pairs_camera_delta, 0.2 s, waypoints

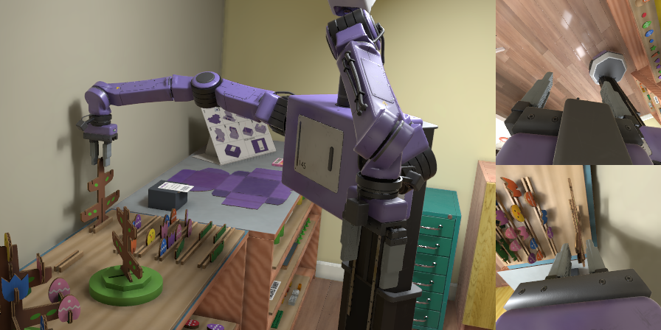R -467 -11 1936, -6 96 27, -96 -13 24, 31. L 193 162 979, -6 96 27, -44 -27 86, 94. Base. Camera 1560, 6 -96 -27

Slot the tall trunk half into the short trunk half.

R: position x=+0 y=+0 z=+0 rotation rx=+0.1 ry=-0.5 rz=+0.0 grip=-30 | L: position x=-1 y=+0 z=+0 | base forward=+0 left=+0 turn_left=+0.0
